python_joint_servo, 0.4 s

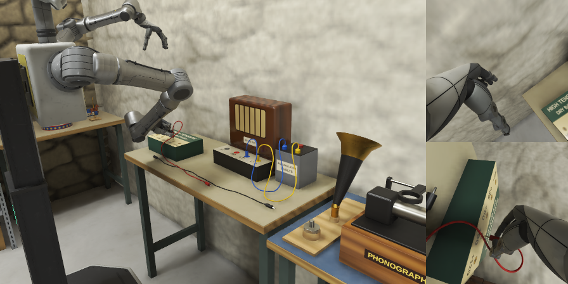R joints 78 12 -120 103 -2 -90 66, 568 90 115, 76 -39 -51, 49 87 6, 0, tips 18 39 122, 19 61 124, 7 49 67, -11 47 60. L joints 90 86 -65 112 84 -76 50, 644 361 528, 0 0 -100, -100 0 0, 104, tips 9 10 133, 25 -112 135, 7 -113 135, -11 -113 131. Torso joints 810. Base. Camera -184 -1406 610, 52 79 -31, 82 -56 -5
right.servo_j([1.362, 0.203, -2.096, 1.797, -0.027, -1.564, 1.148])
right.gripper.move(0.000)
right.move_thumb(0.018, 0.039, 0.122)
right.move_index(0.019, 0.061, 0.124)
right.move_middle(0.007, 0.049, 0.067)
right.move_ring(-0.011, 0.047, 0.060)
left.servo_j([1.568, 1.496, -1.129, 1.963, 1.464, -1.328, 0.881])
left.gripper.move(0.104)
left.move_thumb(0.009, 0.010, 0.133)
left.move_index(0.025, -0.112, 0.135)
left.move_middle(0.007, -0.113, 0.135)
left.move_ring(-0.011, -0.113, 0.131)
torso.move(0.810)
base.move(0.000, 0.000, 0.000)

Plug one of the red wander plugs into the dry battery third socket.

right.servo_j([1.355, 0.203, -2.100, 1.787, -0.033, -1.557, 1.151])
right.move_thumb(0.019, 0.052, 0.117)
right.move_index(0.021, 0.048, 0.117)
right.move_middle(0.007, 0.049, 0.068)
right.move_ring(-0.011, 0.046, 0.060)
